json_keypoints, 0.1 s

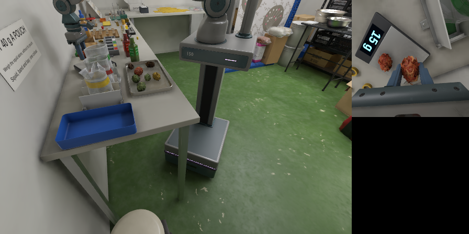R 350 -602 917, 0 0 -100, 92 40 0, 36. Base. Camera 938 191 1236, -69 -30 -66, -40 92 0
{"arm": {"points": [350.0, -601.4, 1037.4, 324.1, -612.7, 917.5, 375.3, -590.5, 917.3]}, "base": [0.0, 0.0, 0.000]}

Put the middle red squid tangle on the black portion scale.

{"arm": {"points": [348.9, -603.0, 1009.1, 324.6, -613.5, 889.2, 372.5, -592.7, 889.0]}}
